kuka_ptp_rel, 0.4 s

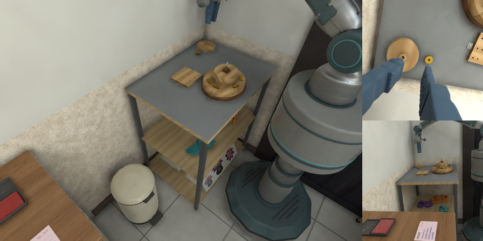R joints 6 59 54 10 72 -24, 745 -39 182, -6 18 -98, -23 95 19, 33. Torso joints 251. Base. Camera -133 792 705, 54 -39 -75, -59 -81 0

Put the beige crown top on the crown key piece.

PTP_REL {A1 0.58, A2 11.56, A3 -9.16, A4 0.12, A5 -2.29, A6 -1.02}
